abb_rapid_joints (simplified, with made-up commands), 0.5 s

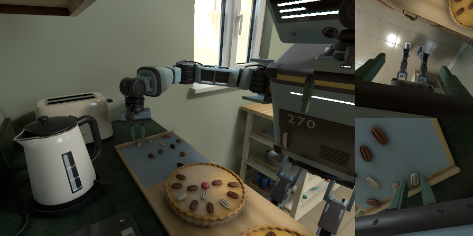R joints 125 58 -103 76 96 -87 -47, 557 -463 44, -1 0 -100, 90 -44 -1, 25. L joints 145 28 -81 115 -56 99 -88, 339 82 251, 0 0 -100, 0 -100 0, 110. Torso joints 420. Base. Camera 875 185 413, -58 -73 -37, -78 63 -1
T_ROB_R: MoveAbsJ [125.0,58.5,-103.2,75.8,96.1,-87.5,-47.2], v10, fine, tool0;
T_ROB_R: g_MoveTo 24.8;
T_ROB_L: MoveAbsJ [144.9,28.4,-80.6,115.4,-56.1,98.7,-88.1], v10, fine, tool0;
T_ROB_L: g_MoveTo 110.0;
Set_torso [420.5];
Set_base [0.0,0.0,0.0];

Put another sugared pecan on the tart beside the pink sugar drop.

T_ROB_R: MoveAbsJ [123.6,58.8,-103.2,75.9,95.6,-86.1,-48.5], v30, fine, tool0;
Set_base [0.0,-0.2,0.0];
